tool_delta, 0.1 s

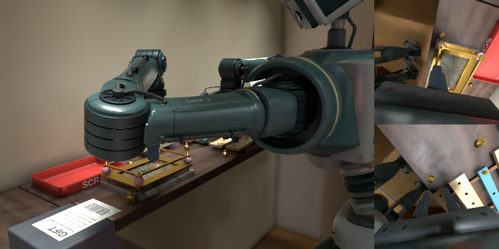R 129 283 1028, 0 100 1, -51 0 86, 36. L -83 249 763, 0 100 1, -79 -1 61, 0. Base. Camera 1191, 0 23 97, 100 2 0

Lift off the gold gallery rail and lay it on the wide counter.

R500500500500500500500 L547499505500501500500 B500500500
